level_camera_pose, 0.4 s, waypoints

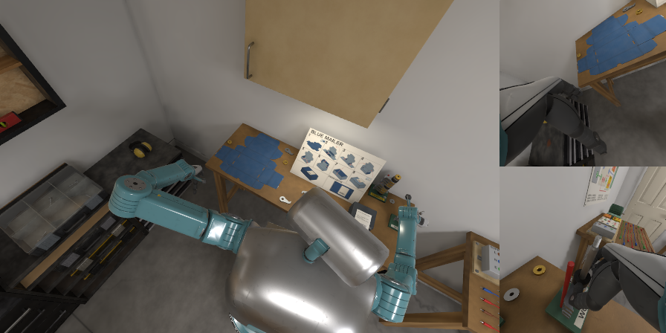R 871 1060 426, 19 90 40, 90 0 -43, 16, tips 17 25 107, 17 67 108, 7 45 62. L -216 958 557, -2 98 -17, -11 -17 -98, 96, tips 15 12 123, 21 -106 124, 4 -106 125. Base. Camera 1149, 3 82 57, 100 -4 0
R718765356519590540590500457016t500500500i500500500m500500500 L446739389498598483489483402096t500500500i500500500m500500500 B500500500

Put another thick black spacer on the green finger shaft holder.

Rt500499500i500501500
